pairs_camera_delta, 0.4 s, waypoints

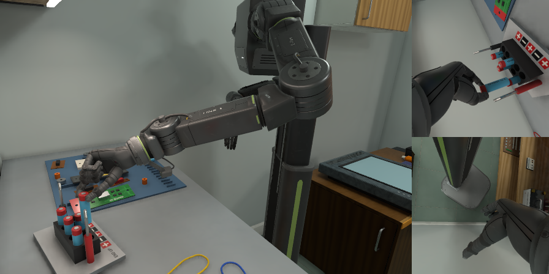R 132 11 1344, -1 57 82, -8 82 -57, 81, tips 13 -10 103, 18 89 104, 3 90 105, -11 90 102, -24 88 86. L -233 112 540, -40 71 -58, 90 18 -40, 5, tips 13 -28 104, 13 -54 105, 6 -38 52, -9 -35 48, -18 -34 43. Base. Camera 1285, 3 -95 -31

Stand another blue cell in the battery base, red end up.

R: position x=+0 y=+0 z=+0 thumb thumb_x=+0 thumb_y=+0 thumb_z=+0 | L: position x=+1 y=+31 z=+10 rotation rx=+0.7 ry=-0.2 rz=+0.8 grip=-5 thumb thumb_x=+1 thumb_y=-12 thumb_z=-4 index index_x=+2 index_y=+12 index_z=-3 middle middle_x=+0 middle_y=+0 middle_z=+0 ring ring_x=+0 ring_y=+0 ring_z=+0 little little_x=+0 little_y=+0 little_z=+0 | base forward=+0 left=+0 turn_left=+0.0
